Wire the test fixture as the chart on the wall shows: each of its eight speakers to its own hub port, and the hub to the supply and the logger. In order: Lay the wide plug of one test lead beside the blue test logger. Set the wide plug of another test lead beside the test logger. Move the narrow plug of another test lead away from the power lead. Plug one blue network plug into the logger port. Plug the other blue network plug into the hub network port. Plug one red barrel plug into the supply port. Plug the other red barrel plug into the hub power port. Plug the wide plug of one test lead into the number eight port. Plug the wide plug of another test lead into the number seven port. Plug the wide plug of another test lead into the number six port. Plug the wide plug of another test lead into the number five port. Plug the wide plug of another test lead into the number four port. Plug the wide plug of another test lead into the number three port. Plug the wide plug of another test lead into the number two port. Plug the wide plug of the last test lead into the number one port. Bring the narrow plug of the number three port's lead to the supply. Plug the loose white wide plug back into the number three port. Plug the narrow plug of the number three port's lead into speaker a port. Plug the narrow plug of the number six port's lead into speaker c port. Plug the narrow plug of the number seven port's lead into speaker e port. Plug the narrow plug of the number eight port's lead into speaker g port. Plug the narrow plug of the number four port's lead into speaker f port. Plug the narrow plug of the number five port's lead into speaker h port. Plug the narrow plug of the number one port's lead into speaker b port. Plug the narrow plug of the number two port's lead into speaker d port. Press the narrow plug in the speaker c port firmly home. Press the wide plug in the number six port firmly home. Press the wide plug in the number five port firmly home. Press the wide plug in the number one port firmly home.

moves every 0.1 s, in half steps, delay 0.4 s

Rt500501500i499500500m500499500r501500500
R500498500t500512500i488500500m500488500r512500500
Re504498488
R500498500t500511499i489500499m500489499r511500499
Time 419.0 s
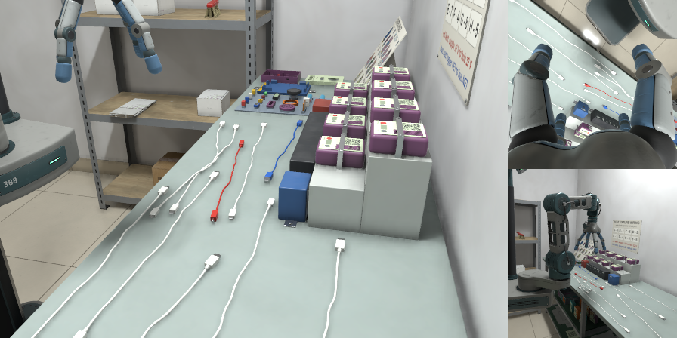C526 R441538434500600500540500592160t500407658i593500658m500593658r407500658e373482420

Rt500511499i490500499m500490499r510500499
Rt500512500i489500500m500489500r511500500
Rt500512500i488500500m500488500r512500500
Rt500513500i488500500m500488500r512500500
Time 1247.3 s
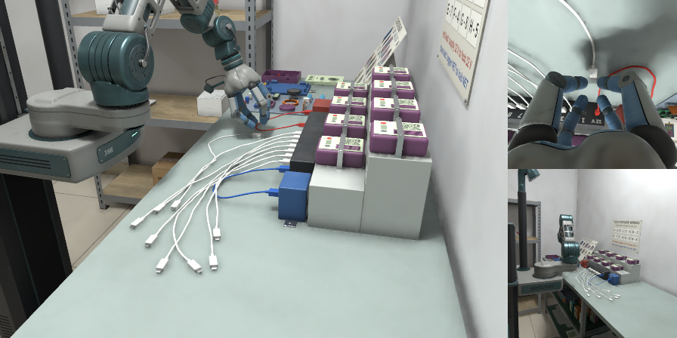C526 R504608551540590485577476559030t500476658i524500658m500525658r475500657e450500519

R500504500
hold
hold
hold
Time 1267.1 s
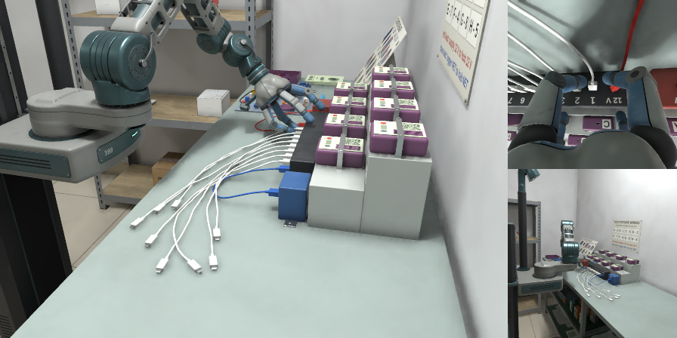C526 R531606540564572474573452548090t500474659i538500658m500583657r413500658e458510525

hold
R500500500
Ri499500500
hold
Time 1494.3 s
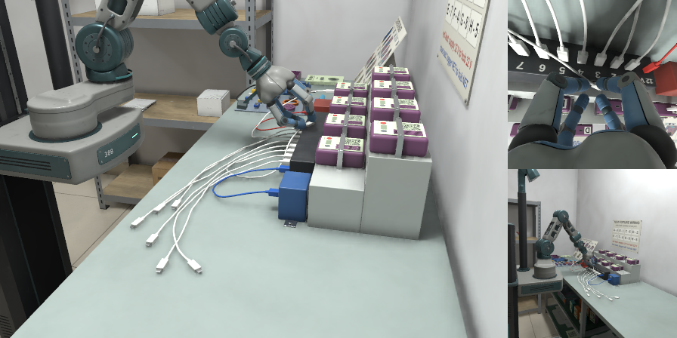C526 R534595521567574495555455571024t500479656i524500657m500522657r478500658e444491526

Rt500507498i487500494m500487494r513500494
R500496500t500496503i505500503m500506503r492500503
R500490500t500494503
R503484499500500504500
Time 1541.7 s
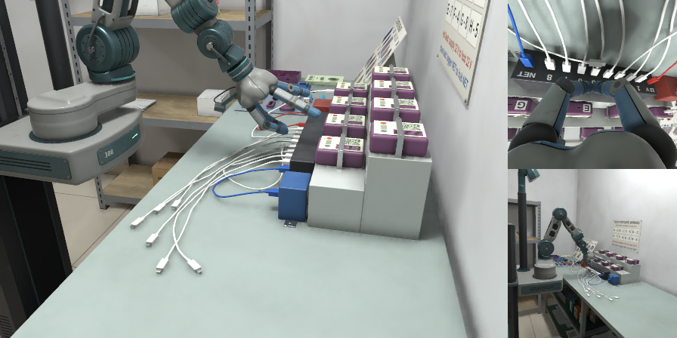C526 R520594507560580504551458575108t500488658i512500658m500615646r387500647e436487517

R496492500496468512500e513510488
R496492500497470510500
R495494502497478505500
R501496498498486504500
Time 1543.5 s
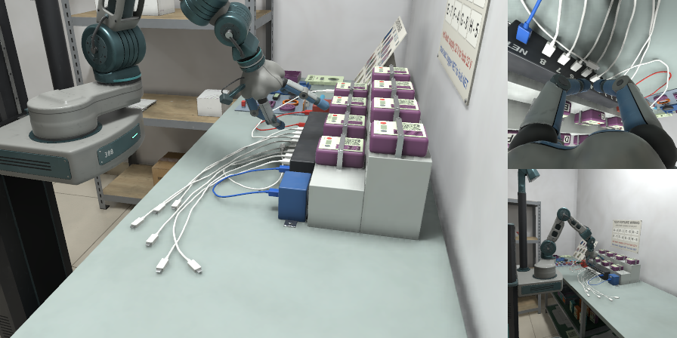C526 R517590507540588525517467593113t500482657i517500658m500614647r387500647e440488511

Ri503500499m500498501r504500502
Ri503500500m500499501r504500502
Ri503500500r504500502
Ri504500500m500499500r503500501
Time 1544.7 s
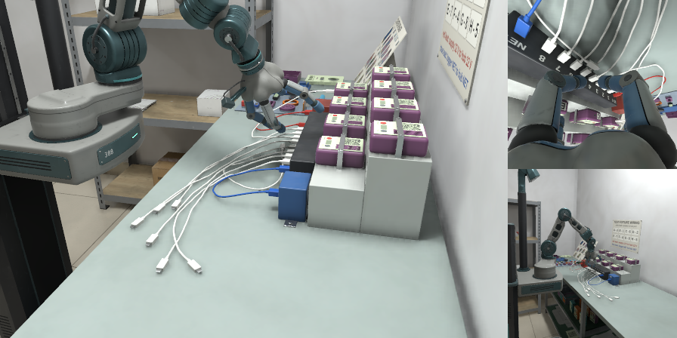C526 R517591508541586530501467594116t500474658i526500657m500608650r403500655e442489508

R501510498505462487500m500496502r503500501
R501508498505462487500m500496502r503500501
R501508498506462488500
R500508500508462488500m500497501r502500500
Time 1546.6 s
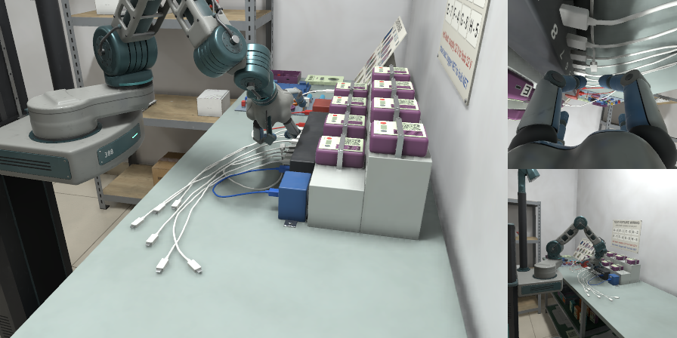C526 R517596508524572565429468562098t500474658i530500657m500590657r418500658e459501483

Rm500497501r502500500
Rm500498500r502500500
Rm500498500r502500500
Rm500498500r502500500
Rm500498500r502500500
Rm500498500r502500500
Rm500498500r502500500
R502504501m500497500r502500500
R502510501500498500500m500497500r502500500
R502516501m500497500r502500500
R502520501502498501500m500497500r502500500
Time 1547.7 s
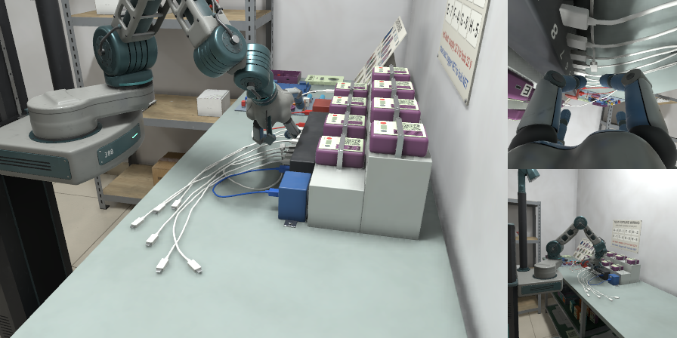C526 R517596508524572565429468562092t500474658i530500657m500584658r423500658e459501483

R502520501502498501500m500497500r502500500
R500518500500498500500m500497500
R498514499m500497500
R498516499t500497500m500497500r501500500
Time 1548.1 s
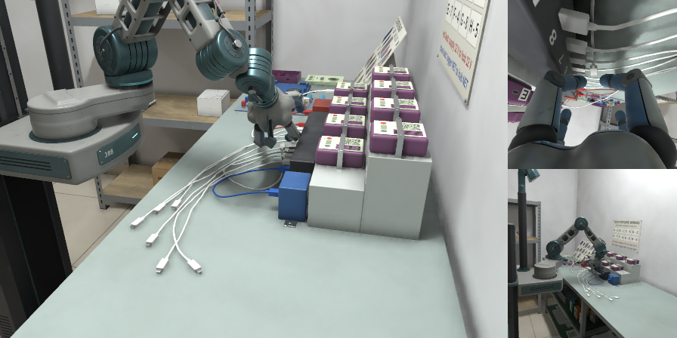C526 R517599508524572566428468561088t500474658i530500657m500580658r425500658e461502483

R497514501t500495500m500497500
R496514503t500493501m500497500
R493516501t500495501m500497500
R491518500
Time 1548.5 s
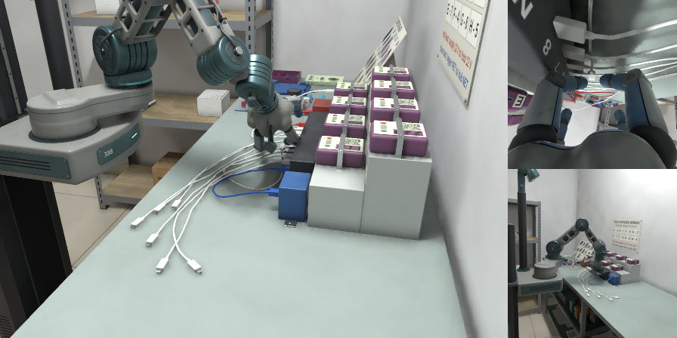C526 R516602508524572566427469561081t500476657i530500657m500576658r427500658e462504482

R492516498
R496510500
R496506500
R496504500t500498500
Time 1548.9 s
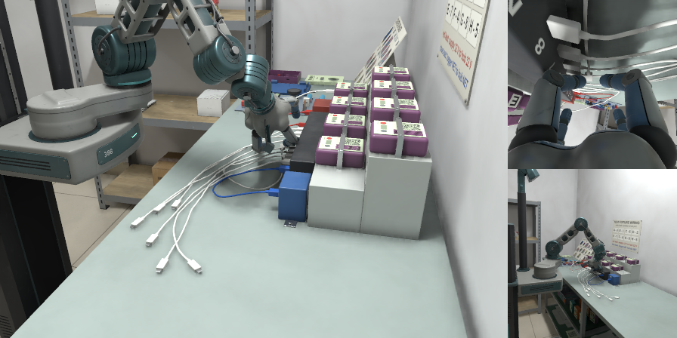C526 R515603509524573564427470561082t500472657i530500657m500573658r427500658e461504483

Rt500498500
Rt500497500
hold
Rt500496501
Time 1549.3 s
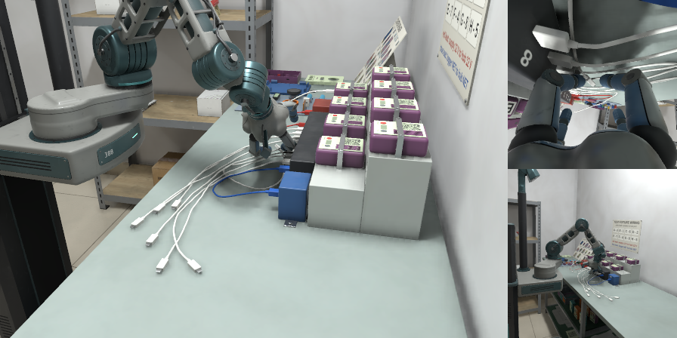C526 R514605509523572566427468561084t500470658i530500657m500573658r427500658e461505481

hold
hold
Rt500496500
hold
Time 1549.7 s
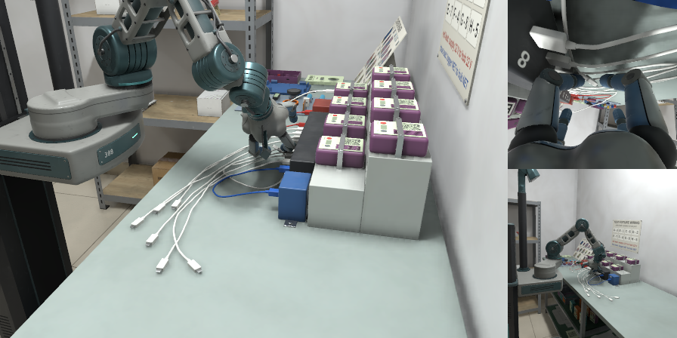C526 R514605509523571566427467560085t500469657i530500657m500573658r427500658e462505481

Rt500495501
Rt500496501
Rt500495501
hold
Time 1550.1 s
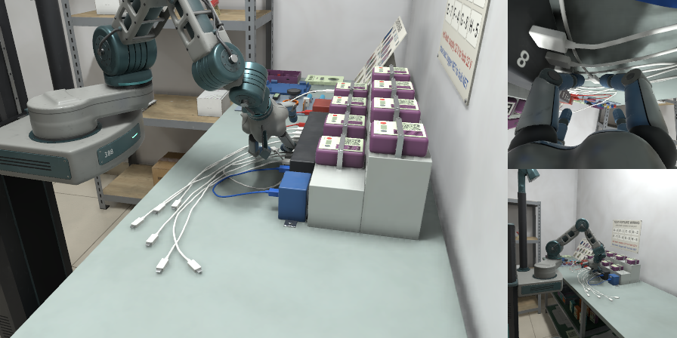C526 R513605509523571566427467560086t500468657i530500657m500573658r427500658e462505481

hold
R501502498500498500500
R501502498500492500500
R502502501500486500500t500495500
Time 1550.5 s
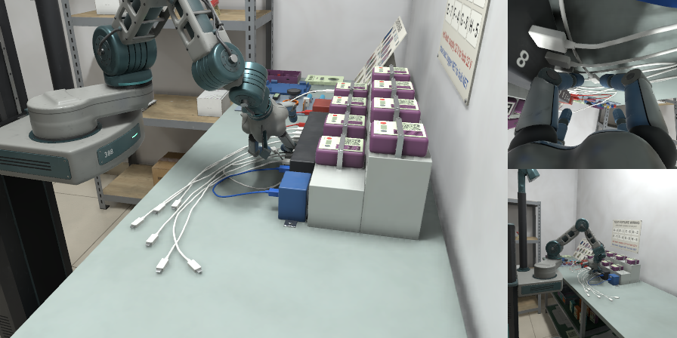C526 R513605509523571566427467560086t500468657i530500657m500573658r427500658e462505481

R502502501500482500500
R505504503500482500500
R507504504500482500500
hold
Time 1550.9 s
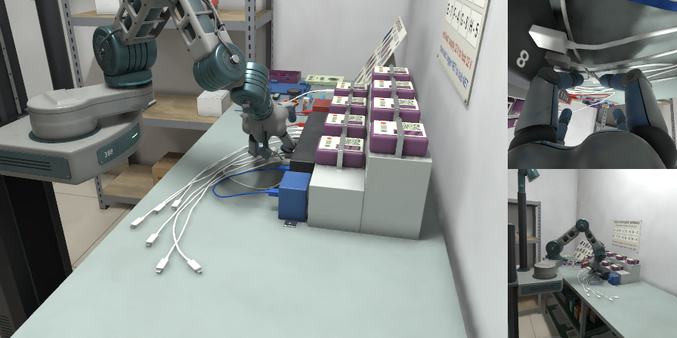C526 R513605509520571567425467558087t500467657i530500657m500573658r427500658e462505481

hold
Rt500491501i496500500
Rt500494501i495500501
Rt500507503i495500501
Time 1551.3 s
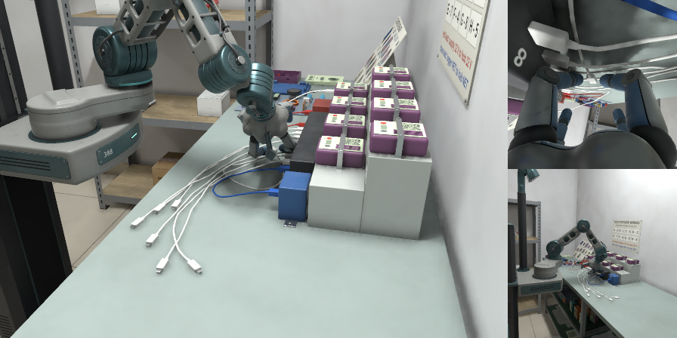C526 R512605509515572568421467551088t500466657i530500657m500573658r427500658e464507480

Rt500507503i495500501
Ri493500500
Rt500502501i492500499
Rt500502501i491500498
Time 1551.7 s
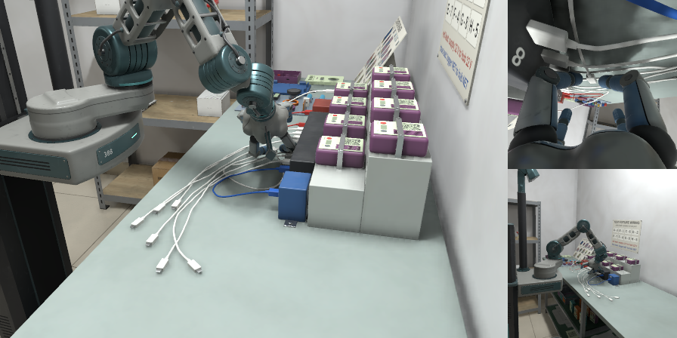C526 R512605509515572568421467551087t500467658i526500658m500573658r427500658e464507480

R502500501500496500500t500503501i491500497
Ri491500496
Rt500503500i490500496
Rt500504500i490500495
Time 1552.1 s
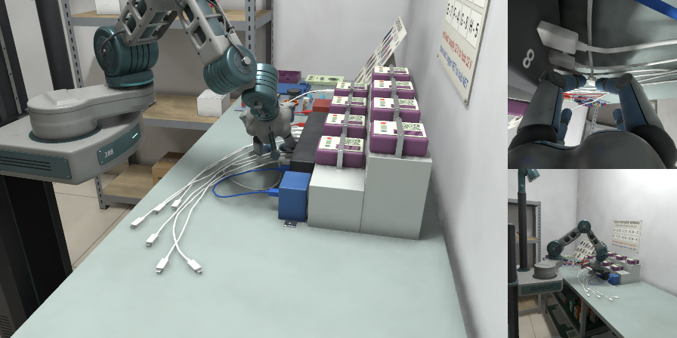C526 R513605509513572569419467549082t500472660i519500658m500573658r427500658e465507479

Ri490500495
Rt500504501i490500495
Ri491500496
Rt500504500i492500496
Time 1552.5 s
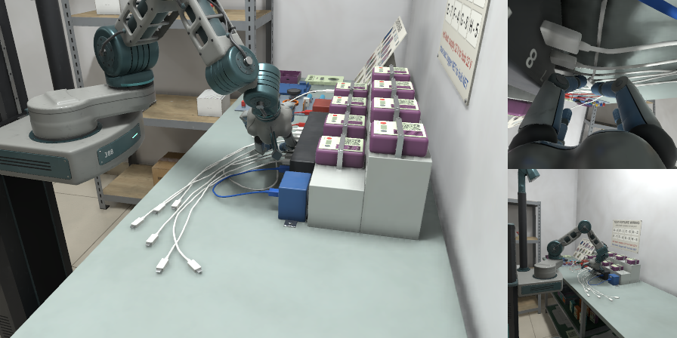C526 R513605509512572569419467548079t500475661i507500653m500573658r427500658e466507479

Rt500504500i494500497
R497498501t500504500i499500500
R496494503i504500502
R496490503i505500503
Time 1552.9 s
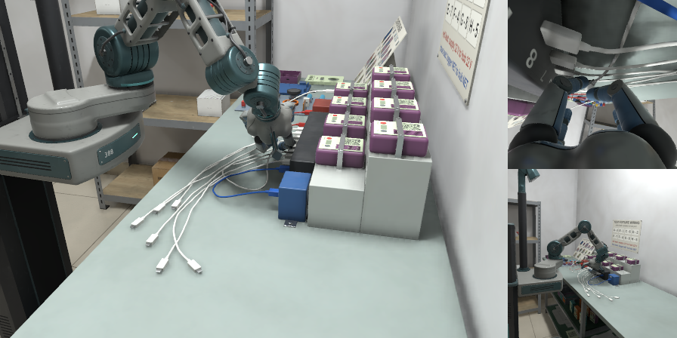C526 R513605509512572569419467548076t500478662i498500649m500573658r427500658e466507479

R497488505i504500502
R495486506
R492482507
R492480507
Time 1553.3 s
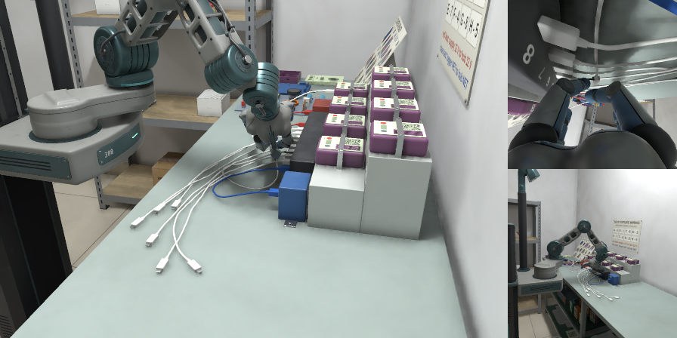C526 R513604510512572569419467548072t500482662i497500649m500573658r427500658e465507480

R495482506
R495488504
R496492503
hold
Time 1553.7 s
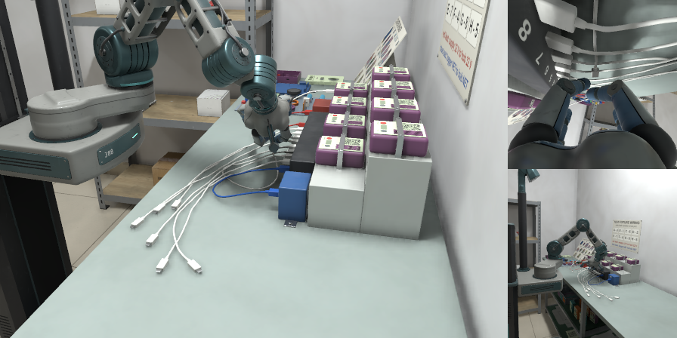C526 R511601511512572569419467548072t500482662i499500650m500573658r427500658e464505481

hold
hold
Rt500493499i507500503
Ri505500501
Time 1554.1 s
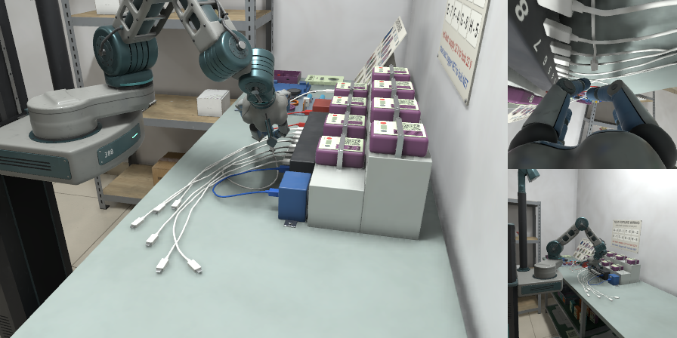C526 R511599512512572569419467548072t500482662i499500650m500573658r427500658e462503483

Rt500493499i505500501
Rt500493499i505500501
Rt500493498i506500501
Rt500494498i506500501
Rt500499498i507500502
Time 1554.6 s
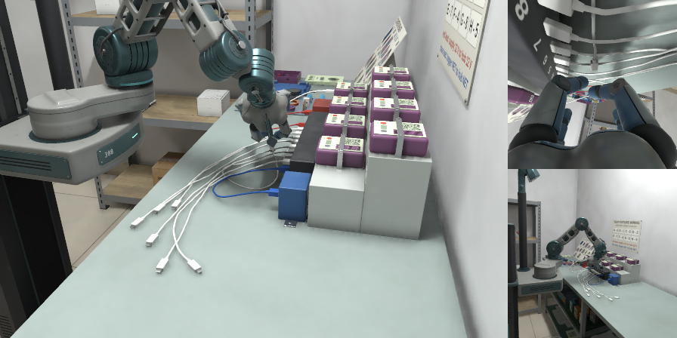C526 R511599512512572569419467548079t500475661i504500651m500573658r427500658e462503483

Rt500500498i508500502
Ri508500503
Ri508500502
Ri508500502
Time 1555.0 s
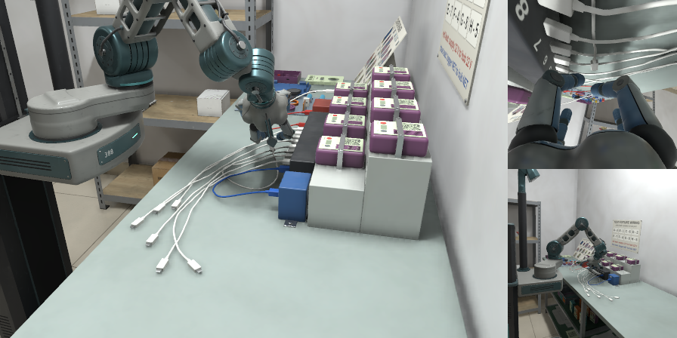C526 R511599512512572569419467548085t500469659i511500653m500573658r427500658e462503483

Ri508500502
Ri508500502
Ri507500501
hold
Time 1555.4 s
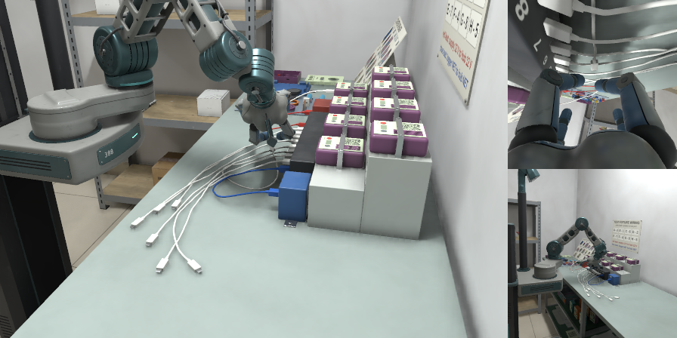C526 R511599512512572569419467548085t500469657i520500655m500573658r427500658e462503483

hold
hold
hold
hold
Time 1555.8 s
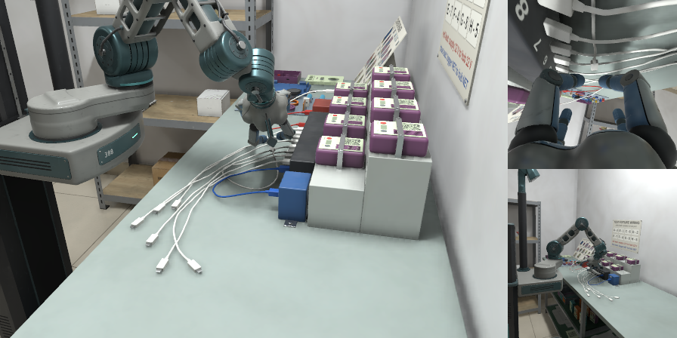C526 R511599512512572569419467548085t500469657i530500657m500573658r427500658e462503483

hold
hold
hold
Rt500502500i498500500
hold
Rt500502500
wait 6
R500504500
R501506498
R503512495499502497500
R504516493498502495500
R502518492
R504518493499500497500e498514499
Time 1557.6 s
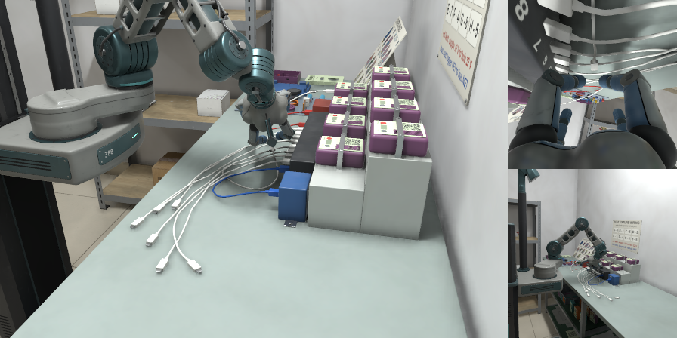C526 R511599512512572569419467548083t500471657i528500657m500573658r427500658e462503483

R503518495499500497500e498512499
R501514498
R502512496
R501510498498502499500
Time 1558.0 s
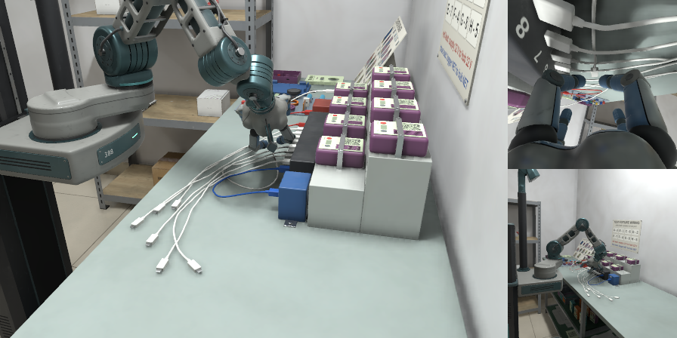C526 R511603510514572568418470549083t500471657i528500657m500573658r427500658e463505482

R500510500
R500508500
R501506498500500500500
R500504500
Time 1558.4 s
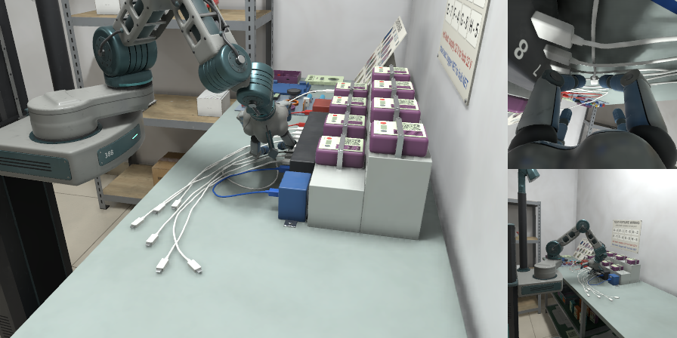C526 R512606510515572568418471549082t500471657i528500657m500573658r427500658e463507481

Rt500498501
R500502500t500497502
Rt500496502
hold
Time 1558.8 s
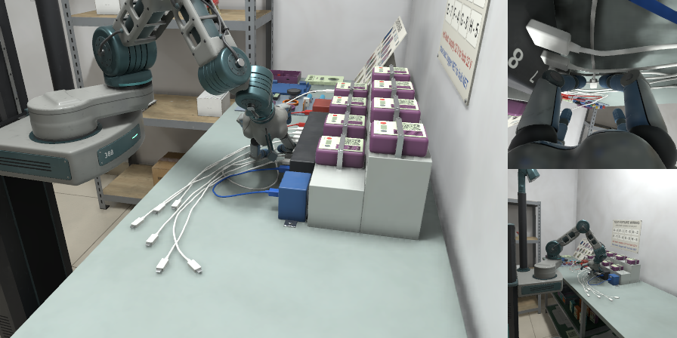C526 R512607510516572568418471550081t500473657i528500657m500573658r427500658e463507481

Rt500496500
R500502500501500498500
R500502500500500496500t500497499
R498504499500500491500
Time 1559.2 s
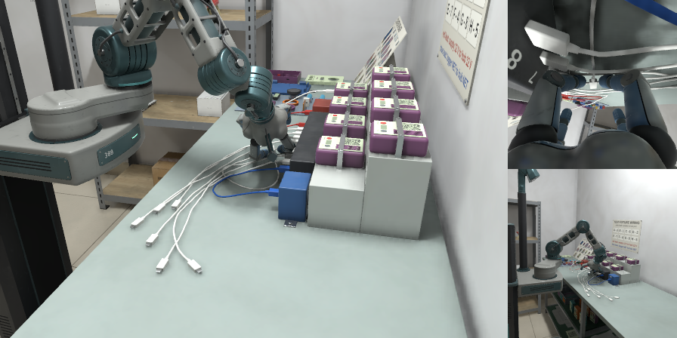C526 R512607510516572567418472550082t500472658i528500657m500573658r427500658e463507481

R496504498502500483500t500498500
R496506500502500479500t500499501
R496506500502500479500t500500502
R496506500500500482500t500502503
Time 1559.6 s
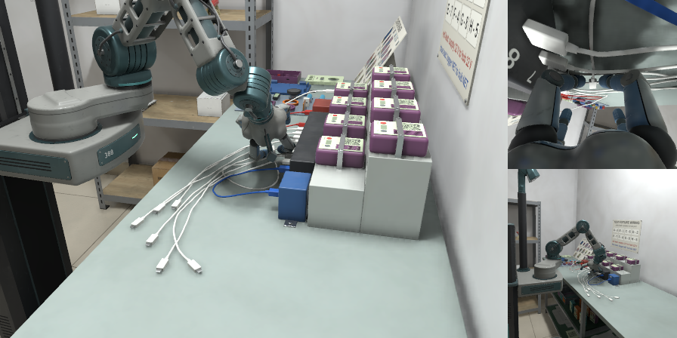C526 R511608510518572567417474550083t500471657i528500657m500573658r427500658e462507481

R496504500500500487500t500503502
R497502501t500504500
R499500502501500498500t500503498
Rt500500498
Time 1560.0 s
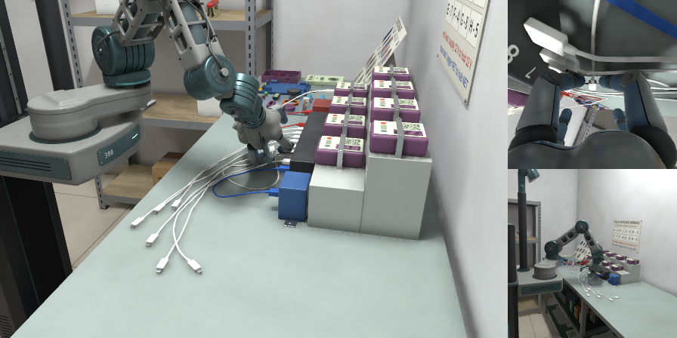C526 R511608510528568568414486550084t500470658i528500657m500573658r427500658e459508479

R500500500t500498499
Rt500497500
Rt500502500i496500500
Rt500505500
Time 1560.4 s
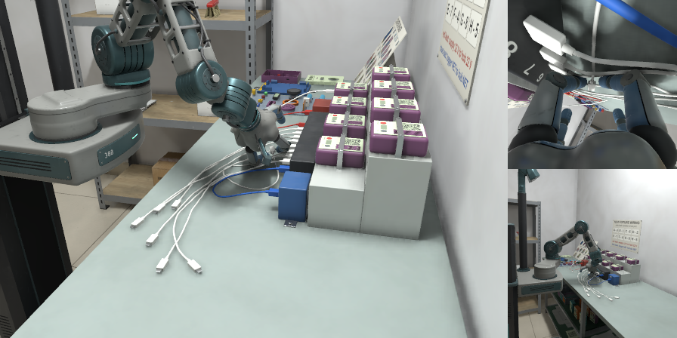C526 R511609510531566568414490549080t500474659i528500657m500573658r427500658e459509479

Rt500507500
Rt500502500
Rt500499500
Rt500497500
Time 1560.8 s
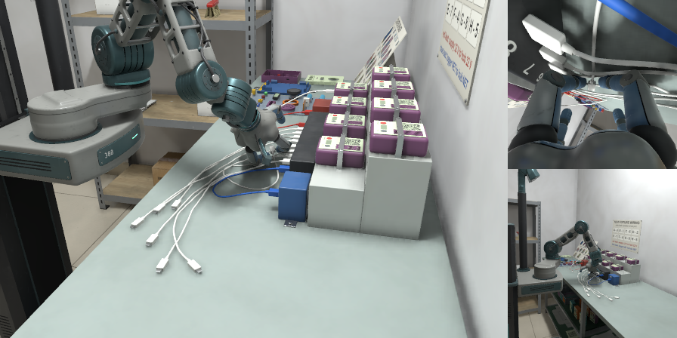C526 R511609510531566568414490550079t500475658i526500657m500573658r427500658e459509478

hold
hold
hold
hold
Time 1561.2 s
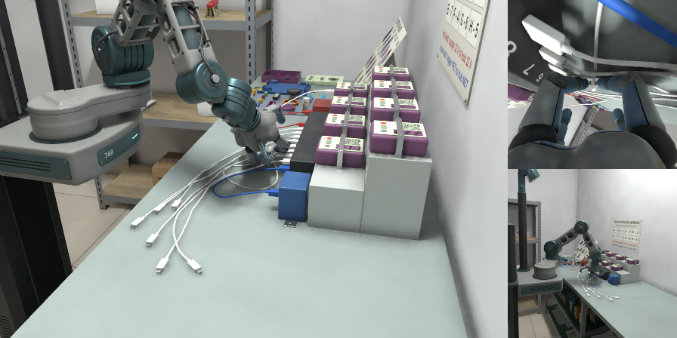C526 R511609510531566568414490550078t500476658i524500657m500573658r427500658e459509478

Rt500505500i496500500m500496500r504500500
hold
Rt500505500i496500500m500496500r504500500
Rt500501500i501500500m500496500r504500500
Ri501500500m500495500r504500500
Rr504500500
Rm500508500r492500500
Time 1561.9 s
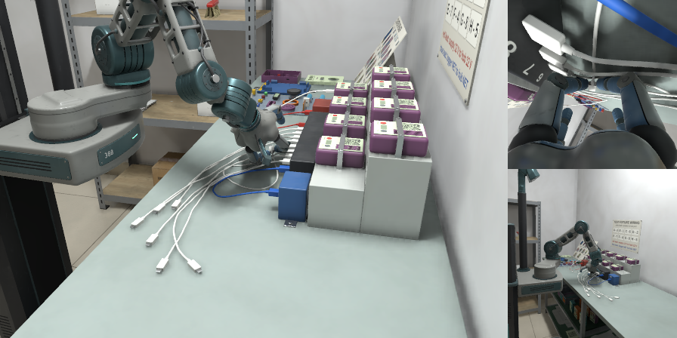C526 R511609510531566568414490550071t500480658i522500658m500570658r430500658e459509478

Rm500508500
Rm500508500
Rm500505500r495500500
hold
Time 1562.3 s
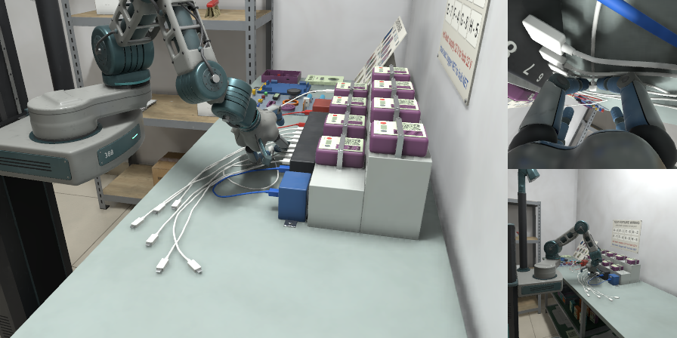C526 R511609510531566568414490550067t500480658i523500658m500566658r434500658e459509478

hold
hold
hold
hold
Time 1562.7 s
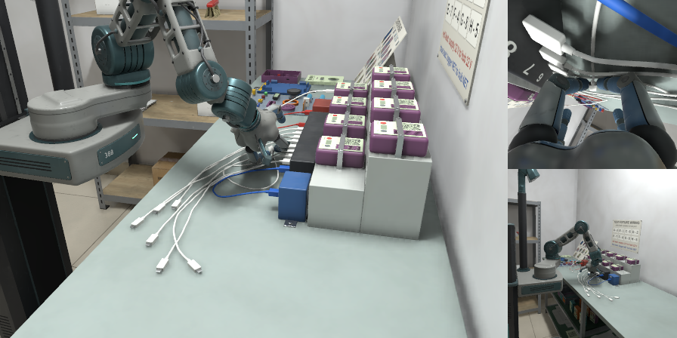C526 R511609510531566568414490549077t500480658i523500658m500576658r423500658e459509478

hold
R500498500
R497496501
R496494503
R496492503
R497488505501500503500
R495484509501500507500
R496480512501500512500
R495478513499498515500
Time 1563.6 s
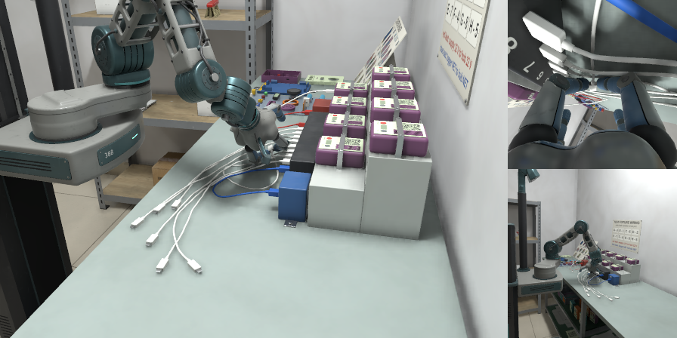C526 R510608510531566568414490550077t500480658i523500658m500576658r423500658e458508479

R495476513500498518500
R494476515501500521500
R494476515501500521500
R494476515501498521500
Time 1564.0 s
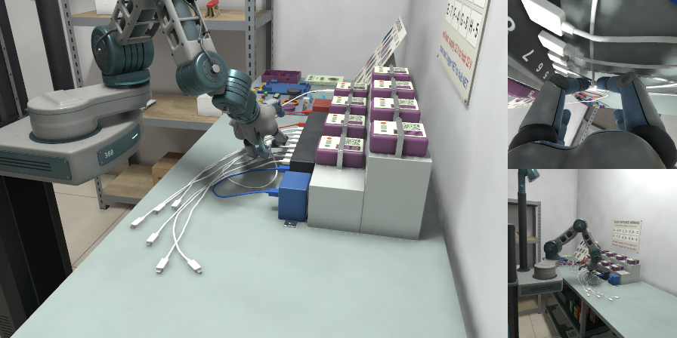C526 R509605512528567568414485550077t500480658i523500658m500576658r423500658e457505481

R494478515502498519500
R496480512501500516500
R497484510501500512500
R499490506501500507500
